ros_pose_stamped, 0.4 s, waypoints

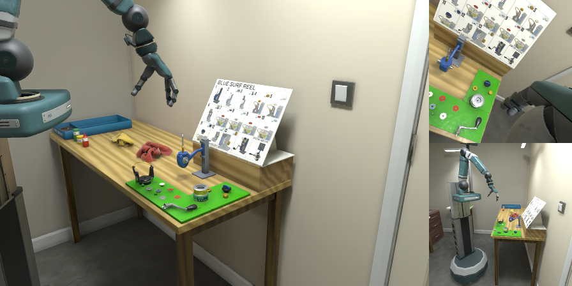R 405 144 1206, -31 -11 -95, 89 32 -33, 96, tips 15 -12 123, 21 106 124, 4 106 125. Base. Camera 550 -924 1391, 5 95 -30, 100 -5 0
pose: {position: {x: 0.4052, y: 0.1435, z: 1.2060}, orientation: {x: -0.565, y: -0.808, z: 0.135, w: 0.095}}
gripper: {position: 0.0960}
thumb: {thumb_x: 0.0150, thumb_y: -0.0120, thumb_z: 0.1231}
index: {index_x: 0.0212, index_y: 0.1056, index_z: 0.1242}
middle: {middle_x: 0.0041, middle_y: 0.1063, middle_z: 0.1253}
base: {forward: 0.0000, left: 0.0000, turn_left: 0.000}

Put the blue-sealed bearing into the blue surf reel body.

pose: {position: {x: 0.4056, y: 0.1433, z: 1.2058}, orientation: {x: -0.565, y: -0.808, z: 0.135, w: 0.095}}
base: {forward: -0.0001, left: 0.0000, turn_left: 0.136}
